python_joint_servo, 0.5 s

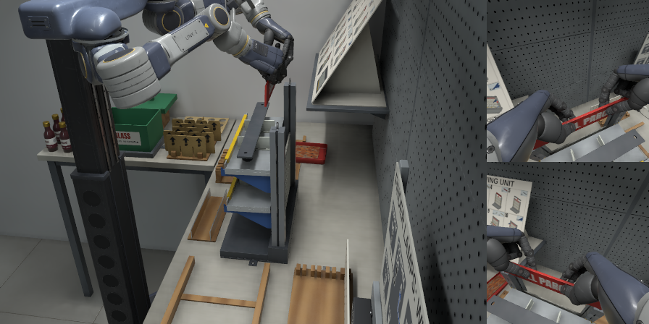R joints 51 101 -76 119 74 -60 87, 456 -51 484, 3 49 -87, 100 0 4, 0, tips 15 39 124, 25 53 125, 6 52 125, -10 43 56, -22 42 51. L joints 47 93 -71 116 74 -68 80, 458 45 482, -2 -49 -87, -100 4 1, 0, tips 15 -39 124, 24 -52 126, 6 -52 125, -10 -42 57, -22 -42 51. Torso joints 832. Base. Camera 617 -1228 912, -18 85 -50, 98 18 -4
right.servo_j([0.898, 1.754, -1.329, 2.082, 1.295, -1.043, 1.511])
right.gripper.move(0.000)
right.move_thumb(0.015, 0.039, 0.124)
right.move_index(0.025, 0.053, 0.125)
right.move_middle(0.006, 0.052, 0.125)
right.move_ring(-0.010, 0.043, 0.056)
right.move_little(-0.022, 0.042, 0.051)
left.servo_j([0.827, 1.617, -1.246, 2.031, 1.294, -1.187, 1.403])
left.gripper.move(0.000)
left.move_thumb(0.015, -0.039, 0.124)
left.move_index(0.024, -0.052, 0.126)
left.move_middle(0.006, -0.052, 0.125)
left.move_ring(-0.010, -0.042, 0.057)
left.move_little(-0.022, -0.042, 0.051)
torso.move(0.832)
base.move(0.000, 0.000, 0.000)

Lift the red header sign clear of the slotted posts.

right.servo_j([0.901, 1.753, -1.328, 2.083, 1.294, -1.043, 1.510])
right.gripper.move(0.012)
right.move_thumb(0.015, 0.030, 0.124)
right.move_index(0.024, 0.062, 0.125)
right.move_middle(0.006, 0.061, 0.125)
right.move_ring(-0.010, 0.042, 0.057)
right.move_little(-0.021, 0.041, 0.052)
left.servo_j([0.828, 1.617, -1.245, 2.030, 1.298, -1.188, 1.399])
left.move_thumb(0.022, -0.084, 0.094)
left.move_index(0.017, -0.027, 0.112)
left.move_middle(0.004, -0.029, 0.111)
left.move_ring(-0.010, -0.042, 0.056)
